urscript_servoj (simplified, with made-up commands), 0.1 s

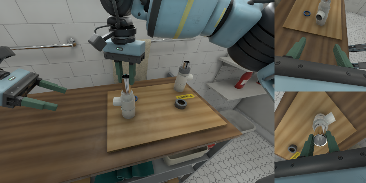R joints 149 16 -91 79 -67 100 99, 530 -53 190, 0 0 -100, 56 83 0, 31. L joints 145 57 -105 97 -30 61 -65, 533 175 153, -1 -82 -57, -100 2 0, 73. Torso joints 298. Base. Camera 231 -20 371, 77 -18 -61, -23 -97 0
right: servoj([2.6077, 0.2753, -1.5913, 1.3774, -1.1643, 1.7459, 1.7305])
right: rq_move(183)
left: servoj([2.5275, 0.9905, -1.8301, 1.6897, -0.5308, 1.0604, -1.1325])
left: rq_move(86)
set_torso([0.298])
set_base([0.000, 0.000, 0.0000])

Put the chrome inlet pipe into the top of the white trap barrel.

right: servoj([2.5990, 0.2788, -1.5951, 1.3880, -1.1698, 1.7362, 1.7367])
right: rq_move(254)
